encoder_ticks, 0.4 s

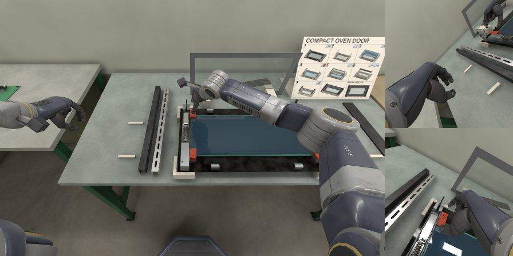R joints 16 75 -86 65 52 -53 60, 653 -3 932, 0 26 -97, 100 2 1, 36, tips 15 11 124, 15 81 126, 6 44 71, -10 41 63, -21 40 56. L joints 94 79 -83 107 85 -53 -4, 469 372 1030, 17 -5 -98, -95 25 -18, 17, tips 15 -31 125, 23 -63 125, 6 -63 126, -10 -40 66, -21 -40 59. Torso joints 599. Base. Head 0 51. Camera 109 1 1454, 62 0 -78, 0 -100 0
2234,2897,1071,2785,2638,1447,2733,36,15,11,124,15,81,126,6,44,71,-10,41,63,-21,40,56,3114,2946,1107,3260,3012,1449,1999,17,15,-31,125,23,-63,125,6,-63,126,-10,-40,66,-21,-40,59,599,0,0,2048,2048,2631

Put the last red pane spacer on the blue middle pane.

2238,2938,1098,2804,2672,1401,2720,36,16,12,124,15,81,126,6,44,75,-10,40,66,-21,40,58,3114,2947,1107,3260,3013,1448,1999,17,15,-30,125,23,-63,125,6,-63,126,-10,-40,65,-21,-40,59,599,0,0,2048,2048,2631
